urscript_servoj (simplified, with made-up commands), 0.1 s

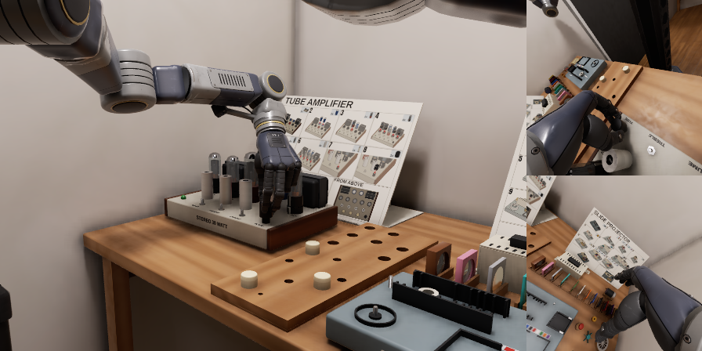R joints 65 79 -52 106 67 -98 28, 480 -313 332, 0 0 -100, 100 0 0, 96, tips 15 -12 123, 21 106 124, 4 106 125, -13 107 122, -28 104 102. L joints 35 71 -77 41 100 -103 -111, 515 263 87, -7 4 -100, 49 87 0, 18, tips 15 -28 124, 24 -61 126, 7 -61 125, -10 -43 56, -22 -42 51. Torso joints 619. Base. Camera -147 -355 342, 71 67 -22, 69 -73 0
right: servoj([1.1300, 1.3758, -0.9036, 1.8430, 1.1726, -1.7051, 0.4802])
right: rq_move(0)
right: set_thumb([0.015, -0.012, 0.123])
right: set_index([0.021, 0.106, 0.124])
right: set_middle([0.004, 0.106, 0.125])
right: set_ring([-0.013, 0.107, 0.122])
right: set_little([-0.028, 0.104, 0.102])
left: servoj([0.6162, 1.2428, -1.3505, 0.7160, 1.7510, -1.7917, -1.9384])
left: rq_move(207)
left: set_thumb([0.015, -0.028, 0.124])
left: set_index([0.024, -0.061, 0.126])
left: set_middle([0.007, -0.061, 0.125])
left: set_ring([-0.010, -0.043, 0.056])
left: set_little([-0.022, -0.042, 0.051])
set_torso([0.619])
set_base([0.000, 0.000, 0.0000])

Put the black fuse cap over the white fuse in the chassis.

right: servoj([1.1284, 1.3761, -0.9042, 1.8418, 1.1720, -1.7050, 0.4808])
left: servoj([0.6406, 1.2340, -1.3435, 0.7458, 1.7495, -1.7731, -1.9386])
left: rq_move(247)
left: set_thumb([0.015, -0.033, 0.123])
left: set_index([0.023, -0.057, 0.125])
left: set_middle([0.007, -0.060, 0.125])
set_base([0.000, 0.000, -0.0002])
